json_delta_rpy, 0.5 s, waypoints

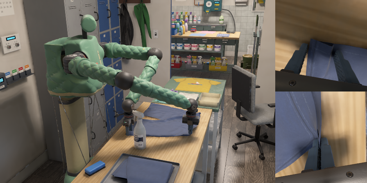R 957 -214 881, 0 3 -100, 100 -1 0, 3. L 534 -310 866, 0 0 -100, 1 100 0, 51. Base. Camera 1237 -2026 1861, -32 88 -35, 94 33 -3

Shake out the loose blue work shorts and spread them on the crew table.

{"right": {"position": {"x": -0.1, "y": 0.5, "z": 0.5}, "rotation": {"roll": 0.0, "pitch": -0.1, "yaw": 0.0}, "grip": 0.00}, "left": {"position": {"x": -0.5, "y": 0.3, "z": -1.2}}, "base": {"forward": 0.0, "left": 0.1, "turn_left": 0.0}}
